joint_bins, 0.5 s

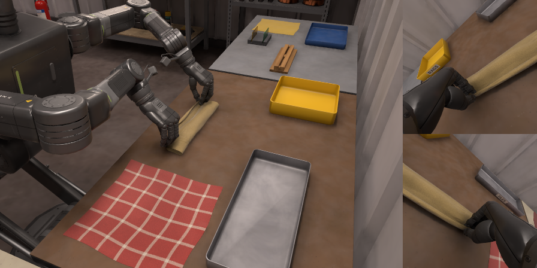R joints 100 2 -97 105 -126 93 -73, 440 94 28, 0 0 -100, 100 -5 0, 0, tips 15 39 125, 21 51 126, 3 49 124, -13 49 122, -29 51 110. L joints 94 82 -92 125 59 -58 48, 454 338 28, 0 0 -100, -100 5 0, 0, tips 14 -39 124, 22 -50 126, 5 -51 125, -13 -49 122, -28 -51 110. Torso joints 201. Base. Camera 801 -596 607, -28 76 -59, 94 35 0

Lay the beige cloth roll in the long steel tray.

129 126 130 136 131 135 136 187 126 85 134 129 162 130 129 158 129 129 155 127 131 155 125 129 137 130 138 129 125 128 188 126 170 133 128 92 130 128 98 128 129 102 127 130 100 125 128 128 128 128
